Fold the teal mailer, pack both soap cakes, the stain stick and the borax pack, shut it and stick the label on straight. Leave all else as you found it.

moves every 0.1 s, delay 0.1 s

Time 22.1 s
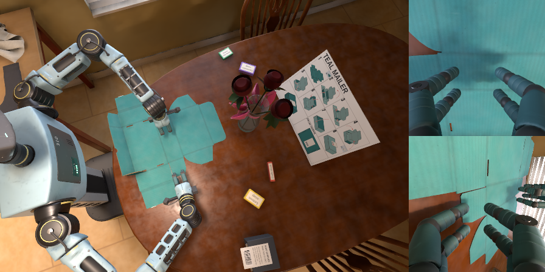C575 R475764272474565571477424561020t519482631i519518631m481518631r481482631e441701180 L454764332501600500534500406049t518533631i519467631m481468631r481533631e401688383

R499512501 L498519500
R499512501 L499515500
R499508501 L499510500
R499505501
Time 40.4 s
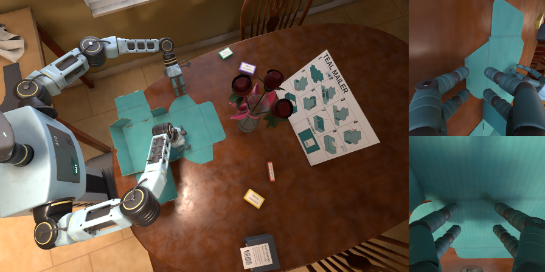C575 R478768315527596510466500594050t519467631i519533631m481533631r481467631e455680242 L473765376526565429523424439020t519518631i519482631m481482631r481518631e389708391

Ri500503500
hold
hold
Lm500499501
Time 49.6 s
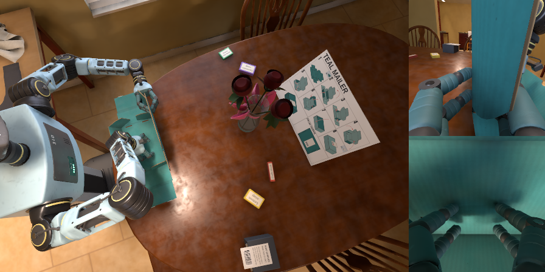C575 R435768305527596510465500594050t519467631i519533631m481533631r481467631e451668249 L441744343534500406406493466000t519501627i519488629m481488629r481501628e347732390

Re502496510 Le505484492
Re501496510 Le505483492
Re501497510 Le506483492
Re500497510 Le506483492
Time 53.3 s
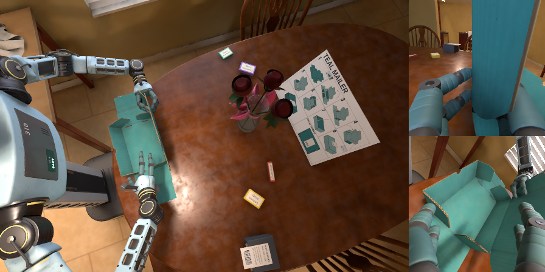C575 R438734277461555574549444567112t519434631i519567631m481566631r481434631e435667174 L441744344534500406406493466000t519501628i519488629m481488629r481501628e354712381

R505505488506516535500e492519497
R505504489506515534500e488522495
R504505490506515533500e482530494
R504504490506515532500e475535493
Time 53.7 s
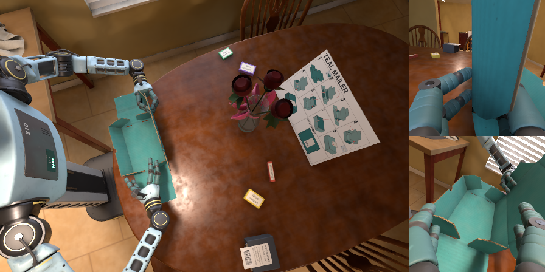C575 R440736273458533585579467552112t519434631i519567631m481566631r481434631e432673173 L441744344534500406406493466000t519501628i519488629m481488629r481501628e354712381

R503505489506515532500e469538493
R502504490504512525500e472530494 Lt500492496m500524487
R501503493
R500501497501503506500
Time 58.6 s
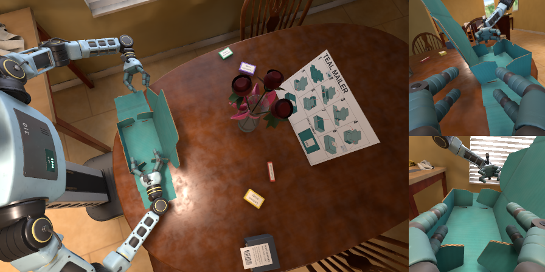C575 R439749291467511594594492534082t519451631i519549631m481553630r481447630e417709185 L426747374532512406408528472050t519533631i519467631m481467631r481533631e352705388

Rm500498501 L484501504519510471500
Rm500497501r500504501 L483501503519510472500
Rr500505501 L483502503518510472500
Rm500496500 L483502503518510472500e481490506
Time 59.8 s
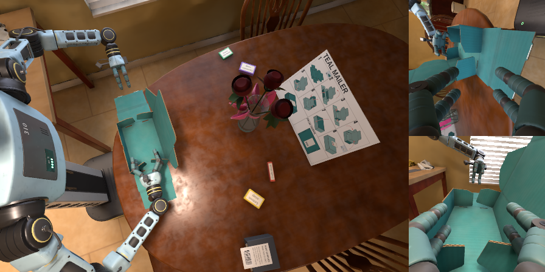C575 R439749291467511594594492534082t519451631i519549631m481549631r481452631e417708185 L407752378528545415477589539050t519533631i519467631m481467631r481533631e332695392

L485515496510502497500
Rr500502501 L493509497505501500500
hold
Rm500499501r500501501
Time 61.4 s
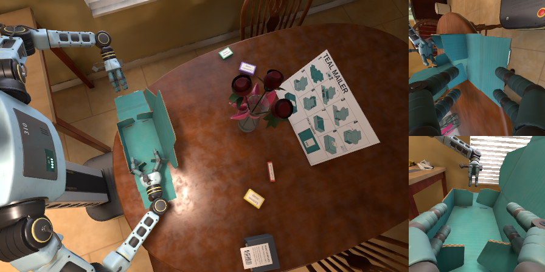C575 R439749291467511594594492534082t519451631i519549631m481549631r481451631e417708185 L403757377528553420482585550050t519533631i519467631m481467631r481533631e326692392

R501507499 L499502504479499493500t500518500i500482500m500482500r500518500
Rm500500499 L498503506470499490500
Rr500501501 L499503505469500489500
L500505502478500492500
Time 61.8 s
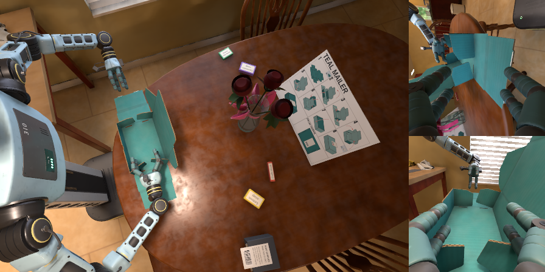C575 R439749292467511594594492534082t519451631i519549631m481549631r481451631e417709185 L402757378532536412487593534079t519548631i519453631m481453631r481547631e330699389

R501507498 L501508499488501495500
L501510497
L502511498
L501508498
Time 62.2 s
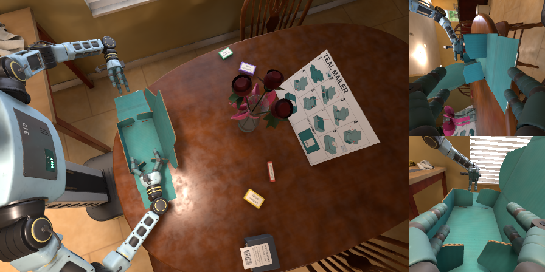C575 R439749292467511594594493534082t519451631i519549631m481549631r481450631e417709185 L402758379533515407495599514085t519551631i519450631m481450631r481551631e339707385

Rm500500501r500502500
hold
Rr500503500
L501500500
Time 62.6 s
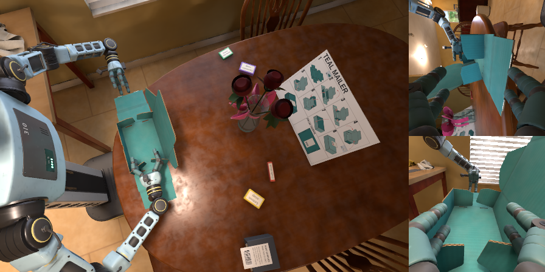C575 R439749292467511594594493534082t519451631i519549631m481550631r481451631e417709185 L402760378533515407495599514085t519551631i519450631m481450631r481551631e341708385

hold
L502500498
Rm500498500 L503501494
Rr500501500 L504501491
L504500490
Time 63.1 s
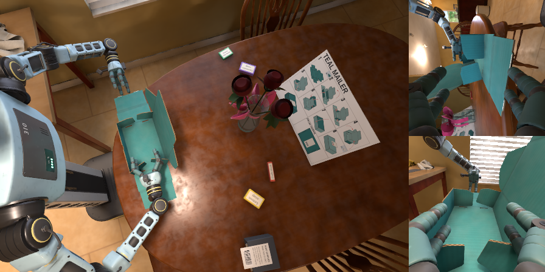C575 R439749292467511594594492534082t519451631i519549631m481550631r481451631e417709185 L402760378533516407495599515085t519551631i519450631m481450631r481551631e341708384

L504498492499500500500
L503496495497500499500
L502493496495500498500
Rr500501501 L502491497494499498500
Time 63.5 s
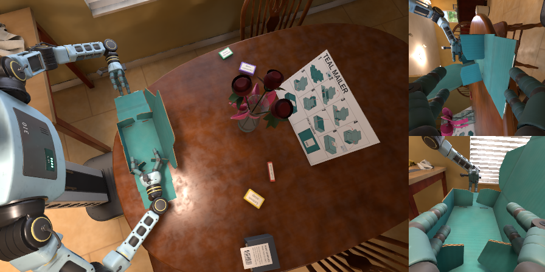C575 R439749292467511594594493534082t519451631i519549631m481549631r481451631e417709185 L403760377533516407495599515087t519553631i519450631m481450631r481551631e340708384

L502489498493499498500t500496501
L502488497493499498500
L502486495494500498500t499495501
L503484493495500498500t499495501e493497502
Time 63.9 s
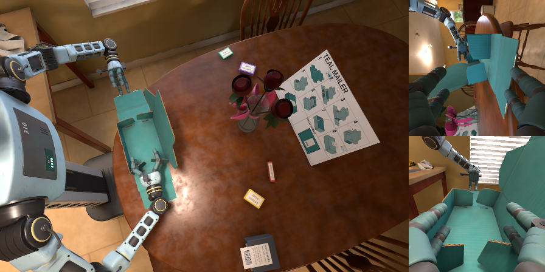C575 R439749292467511594594493534082t519451631i519549631m481549631r481450631e417708185 L403757377533510406496599509088t519553631i519450631m481450631r481551631e340708384

L504482490
Rr500502500 L505481487
L507479484
L508478480
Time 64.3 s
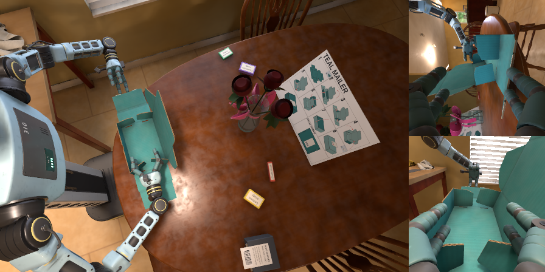C575 R439749292467511594594493534082t519451631i519549631m481549631r481451631e417709185 L403751376533507406497600507083t518548631i519450631m481450631r481551631e336706385

L508482481t500502500
L506489486t500504500
L502492496500499500500t500505500
L499489507504499501500t500506500
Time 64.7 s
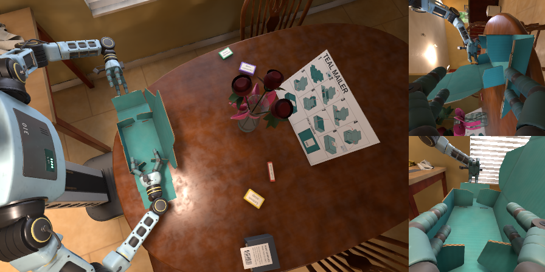C575 R439749291467511594594493534082t519451631i519549631m481549631r481452631e417709185 L405745371533507406497600506081t518546631i519450631m481450631r481551631e332704385

L494494517505500502500
L489508527503500501500t500503500
L485524529500500500500
L486534524498500499500t500499500
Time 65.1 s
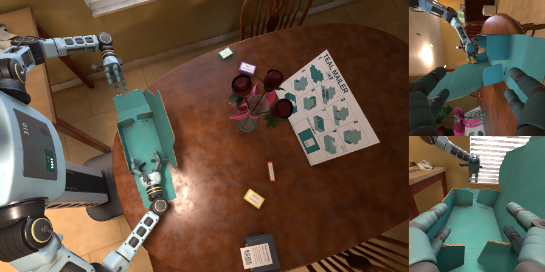C575 R439749291467511594594493534082t519451631i519549631m481549631r481452631e417709185 L403744375533512406496599511087t518553631i519450631m481450631r481551631e330702387

Rr500500501 L490531514498500499500
Rm500501500 L495520506
Rm500501500 Lt500499500
Rr500501500
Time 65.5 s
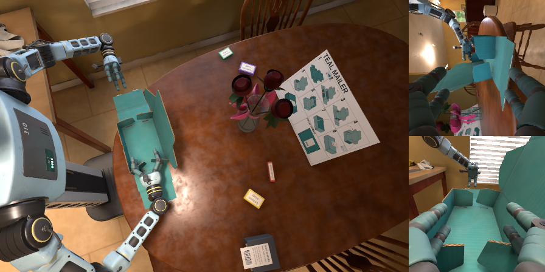C575 R439749292467511594594493534082t519451631i519549631m481549631r481450631e417709185 L399753382534509406497600508086t518552631i519450631m481450631r481551631e338706386

L501501499
hold
Lt500506500i500493500m500493500r500506500
Rm500499500 L501501497497500499500t500515500i500484500m500484500r500515500
L501502492495500498500
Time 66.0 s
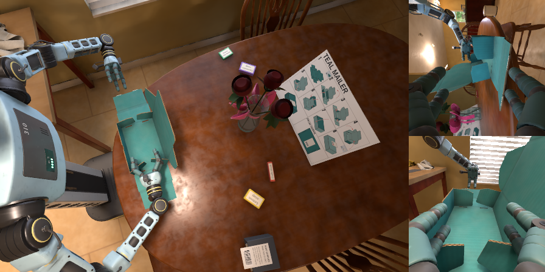C575 R439749292467511594594493534082t519451631i519549631m481550631r481451631e417709185 L399754382534509406497600508092t518555632i519447631m481447631r481553631e339707386

L505503483493500498500
L509504473494500498500e498508492
L513503463e491507491
Rr500501500 L515502458e486505490
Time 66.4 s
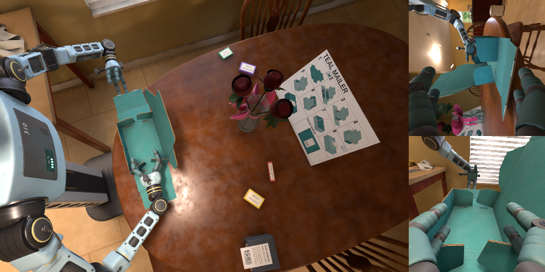C575 R439749292467511594594493534082t519451631i519549631m481549631r481451631e417709185 L400755376534501406499600501112t518566631i519434631m481434631r481566631e340709384

L516501457499500500500e485505489
L515500459
L514498463
L513495467
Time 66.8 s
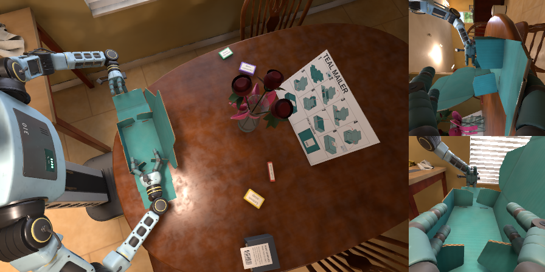C575 R439749292467511594594493534082t519451631i519549631m481549631r481451631e417709185 L404755363534501406499600501112t518567631i519433631m481433631r481571629e336711380

L514489469t501498500r500492504
L515483472r500485508
L515480472r500477512
Rm500498500 L515478471t500496501r500468517
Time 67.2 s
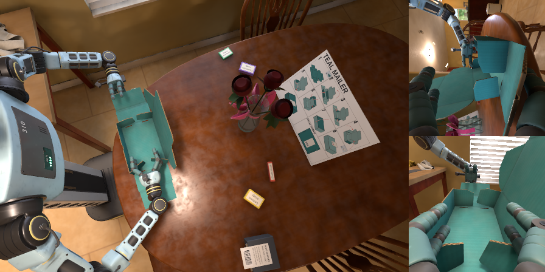C575 R438749292467512594594493534082t519451631i519549631m481550631r481450631e417709185 L406752357535508407495600506112t519569630i519433631m481433631r481590616e329709380

L515479468t500495502r500457522
L516479465t500494502r500446527e502508492
Rr500504501 L517481463r500435530
Rm500498501 L518485462t500495503r500427530
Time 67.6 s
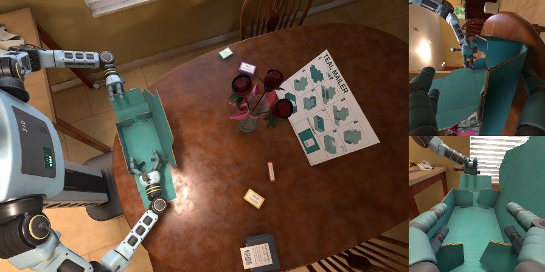C575 R438749292467512594594494534082t519451631i519549631m481550631r481450631e417708185 L408748352536512407491599509112t519567630i519433631m481433631r481600607e325706381

R504501496500500501500 L504500497500500500500t500495502i500501500m500501500r500420529 B500500500
hold
Lr500481504
R499503502m500498500 Lt500502499r500510498
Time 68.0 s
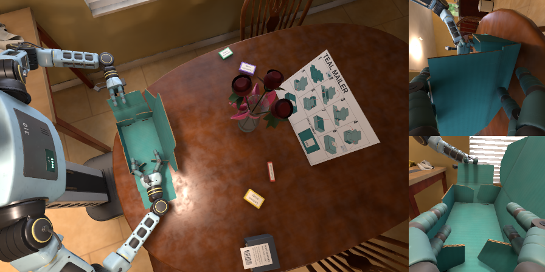C575 R440749290467512594594494534082t519451631i519549631m481549631r481452631e417708184 L410747349536518408487598514112t519562632i519434631m481434631r481535637e324703383

Rm500499500 Lr500520497
Lt500503499r500518496
Lr500515496
Rr500500499 L500499498t500501500r500512497
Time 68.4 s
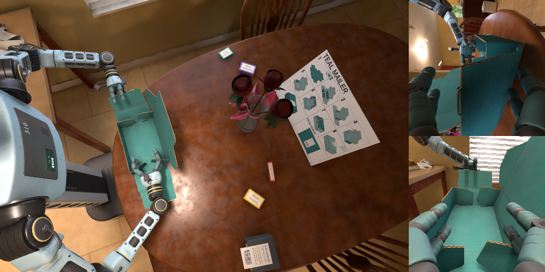C575 R439749292467513593594494534082t519451631i519549631m481549631r481452631e418708185 L409748351536513408490599510112t519564631i519434631m481435631r481558633e325705382

Rr500499500 Lr500508497
Lr500504499
Rm500499500 Lr500500499
Lr500498500
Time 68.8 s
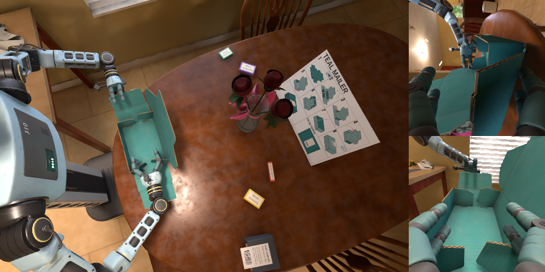C575 R439749292467512593594494534082t519451631i519549631m481549631r481451631e417708185 L409748351536513408490599510112t519566631i519434631m481435631r481567630e325705382

Lr500498501
Lm500499500r500500501
L501498497496502496500
L503497494492503493500
L504496492491503492500t499499501
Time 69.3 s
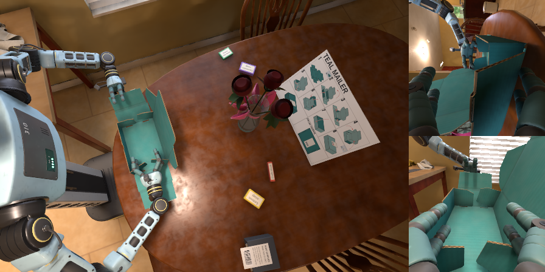C575 R439749292467512593594494534082t519451631i519549631m481549631r481451631e417708185 L409747351535511407492599508112t519567631i519434631m481434631r481566631e325705382

L505494490492502493500
L505493486
Rm500499500 L505492484498501498500t500498501r500499500
Rr500499500 L504494487
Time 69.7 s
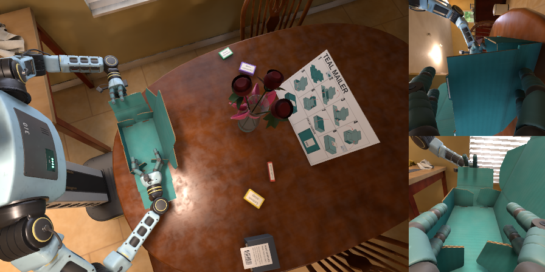C575 R439749292467512593594494534082t519451631i519549631m481549631r481451631e417708185 L411745348533501406499600500112t518567631i519434631m481433631r481567631e328709379

hold
Rm500499500 Lt500498500r500499500
hold
hold
R499504499 L503498493
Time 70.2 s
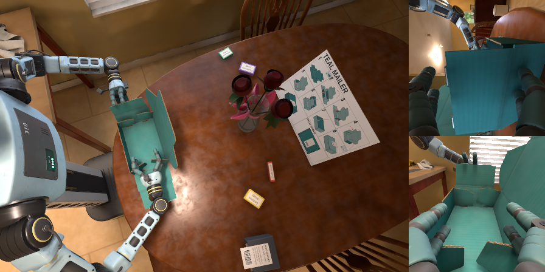C575 R439749292467512593594494534082t519451631i519549631m481549631r481451631e417708185 L411744346533501406499600501112t518566631i519434631m481433631r481566631e328710378

R499506499m500500501 L505496489499500499500
L507496486
L506497486
Rm500498500r500500499 L504499490t501500500
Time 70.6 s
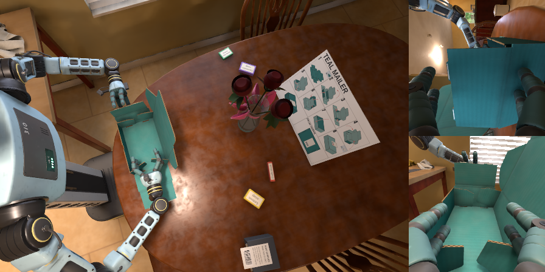C575 R439749292466512593594493534082t519451631i519549631m481550631r481451631e417708185 L412743343533500406500600500112t518565631i519434631m481433631r481566631e328710378

hold
Lr500499501
Rm500498500
Rm500498500 Lt500501500
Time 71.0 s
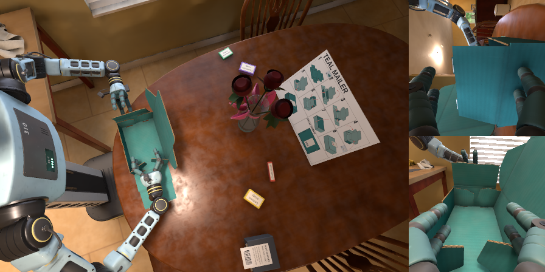C575 R439749292466512593594494534082t519451631i519549631m481550631r481452630e418708185 L413743341533500406500600500112t519565631i519434631m481433631r481566631e328711377

Lt499501500
R499505497t500511500i500489500m500488500r500513501 L501502498t499488500i500512500m500512500r500488500
R498506496501501503500m500488500r500514501 L501505498
R497506495501501504500t500511500i500489500m500488500 L502508496502500501500t500489500i500512500m500511500
R496506495501501504500t500504500i500490500m500495500r500505500 L502509495506500502500t500489500i500511500m500510500r500489500e500496505
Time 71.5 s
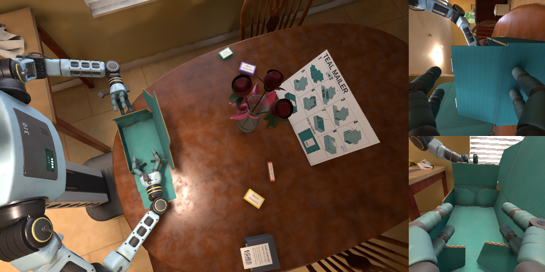C575 R439750291467512593594495534065t519460631i519541631m481541631r481459631e417708185 L413744341533500406500600500096t518556631i519444631m481443632r481558631e328711377

R496506496501501504500t500505500i500496500m500495500r500505500 L503510493514500505500t500488500i500511500m500511500r500489500
R496506496501501504500t500504500i500495500m500495500r500504500 L504510491521500507500t500489500i500511500m500511500r500489500
R497506496501501504500t500508499i500489499m500488499r500511499 L504510489528500510500t500489500i500511500m500510500r500489500
Rt500517496i500474494m500474494r500525494 L504510489531500511500t500488500i500511500m500511500r500489500
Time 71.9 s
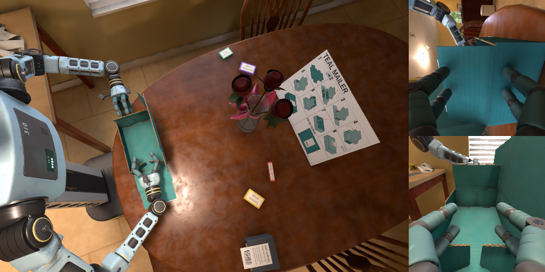C575 R438750291467511594594498533053t519466631i519535631m481535631r481467631e416708184 L414748339532518407494598517071t518542631i519456631m481455632r481546631e328709379

Rt500500499i500500499m500499500r500499500 L503510490533499511500t500489500i500511500m500511500r500489500
Rt500495501i500507501m500505501r500493501 L503510492534498511500t500495500i500510500m500511500r500489500
Ri500513502m500512502r500486502 L502508492534497510500t500496500i500505500m500504500r500495500
Rm500510501r500488501 L502506492532497508500t500499500i500505500m500505500r500495500
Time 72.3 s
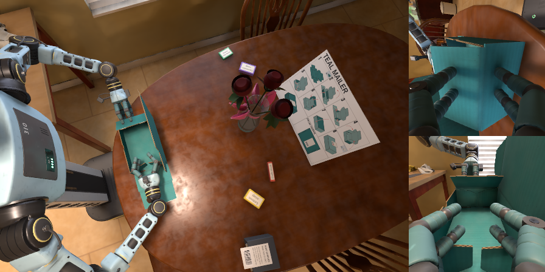C575 R437750290467510594594499533044t519469631i519529631m481528630r481473630e416708184 L415752336528555421482584552051t518532631i519464632m481464632r481534632e327700388

R500505498500500501500m500508501r500489501 L502505492531496506500m500505500
Rm500508501r500489501 L502505492531494503500t500501500i500505500
Rr500490500 L502506492531493501500t500494499i500509498m500509498r500491498
L502507492531493499500
